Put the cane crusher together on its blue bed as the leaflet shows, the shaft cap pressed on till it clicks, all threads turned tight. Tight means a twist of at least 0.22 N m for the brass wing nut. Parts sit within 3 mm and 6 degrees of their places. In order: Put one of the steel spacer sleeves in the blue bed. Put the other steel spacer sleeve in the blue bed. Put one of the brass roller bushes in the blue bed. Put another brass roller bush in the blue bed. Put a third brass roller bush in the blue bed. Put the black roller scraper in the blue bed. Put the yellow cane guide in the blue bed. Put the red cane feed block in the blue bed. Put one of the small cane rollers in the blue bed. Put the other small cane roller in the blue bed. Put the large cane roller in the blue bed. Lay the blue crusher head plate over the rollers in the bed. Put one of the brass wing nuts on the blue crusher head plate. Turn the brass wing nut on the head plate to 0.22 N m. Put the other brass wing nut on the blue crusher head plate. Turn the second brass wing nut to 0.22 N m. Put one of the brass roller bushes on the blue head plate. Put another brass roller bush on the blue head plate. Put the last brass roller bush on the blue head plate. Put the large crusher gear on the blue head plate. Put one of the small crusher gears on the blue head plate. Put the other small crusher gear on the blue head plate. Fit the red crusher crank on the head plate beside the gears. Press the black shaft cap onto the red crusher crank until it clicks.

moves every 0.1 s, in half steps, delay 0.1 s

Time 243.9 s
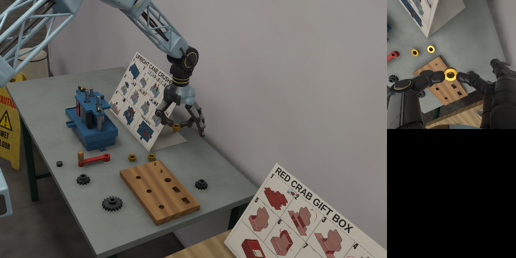C532 R500700575501600501600499498023t500474658i530596675m500520661r470596675e436561511

R424420534499452502500
R417428539500448500500
R411440542498442499500
R404450545497438501500
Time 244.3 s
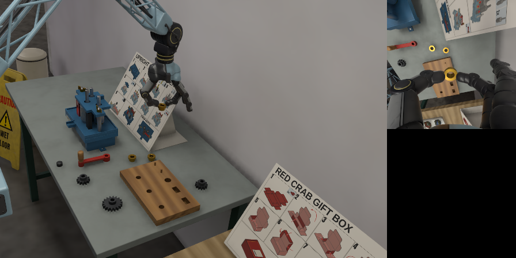C532 R485684582501600501594499533023t500474658i530596675m500520661r470596675e427549507

R400460548497438501500
R400470548499436502500
R396480548499434502500
R398486549500434500500i500499501r500498501
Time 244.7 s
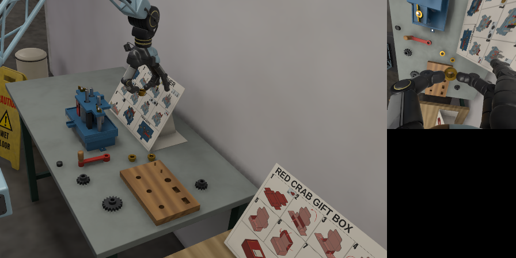C532 R464677592500600500570499572023t500474658i530596675m500520661r470596675e420544506

R395494549500434500500
R395500549500434500500
R395508549499434502500
R397512550499434502500
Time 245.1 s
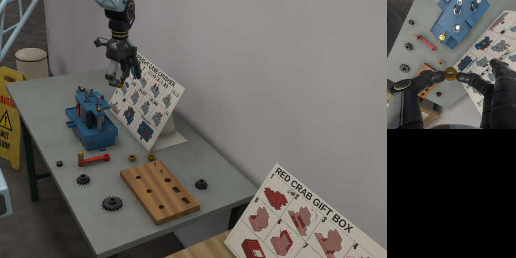C532 R443676602501600501529499596023t500474658i530595676m500520661r470594676e415543508

R395518549500434500500
R397524546500434500500
R403530543500440500500
R419532540500448500500
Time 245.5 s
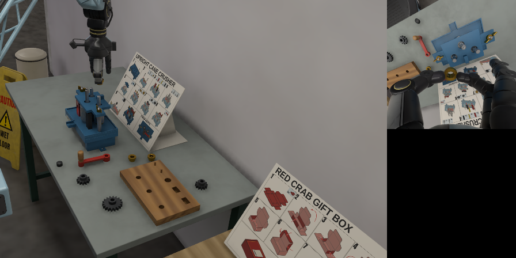C532 R421680612500600500482500598023t500474658i530595676m500520661r470594676e411547514

R437530531502458501500
R457528520502472501500
R476520510502486501500
hold
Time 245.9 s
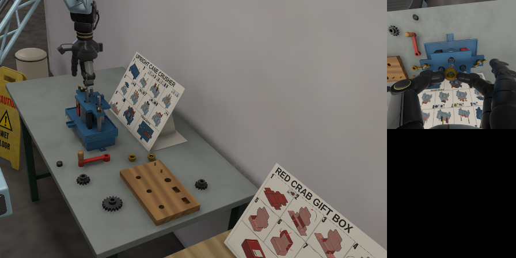C532 R409686617500600500456500590023t500474658i530595676m500520661r470594676e409553520

hold
R501498498500500500500
hold
hold
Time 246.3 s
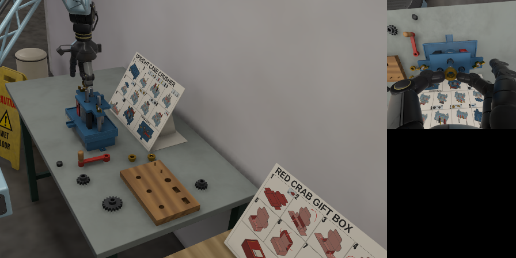C532 R409687617500600500456500590023t500474658i530595676m500520661r470594676e408553520

Ri500509496m500485493r500509496
hold
Ri500509495r500509496
Ri500508495r500508495
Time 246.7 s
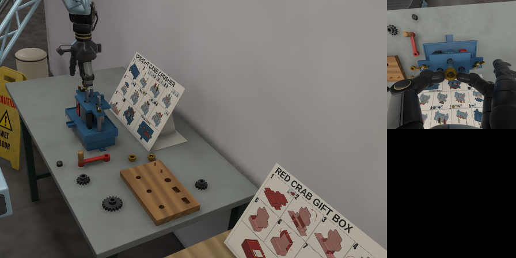C532 R409687617500600500456500590023t500474658i530602673m500520661r470602673e408553520

Ri500508495r500508495
Ri500508495r500508495
Ri500508494r500508495
Ri500508494r500508494
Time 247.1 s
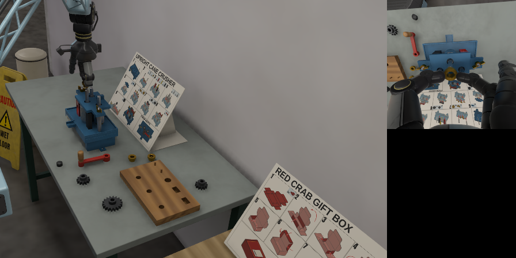C532 R409687617500600500456500590023t500474658i530611668m500520661r470611668e408553520

hold
hold
R503500499
R504500497
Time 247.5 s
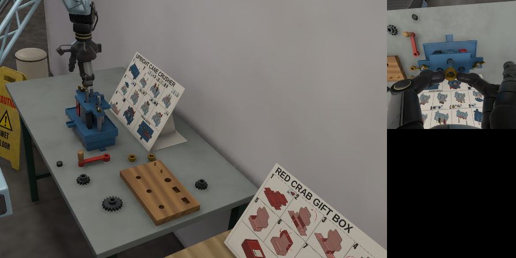C532 R409687617500600500456500590023t500474658i530618663m500520661r470617663e408553520

R504502497
R501506498
R500510500
R500512500
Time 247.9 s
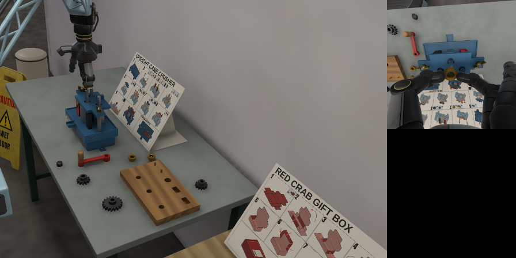C532 R409688617500600500456500590023t500474658i530618663m500520661r470618663e409554521

R500510500
R501506498
R501504498
R501504498
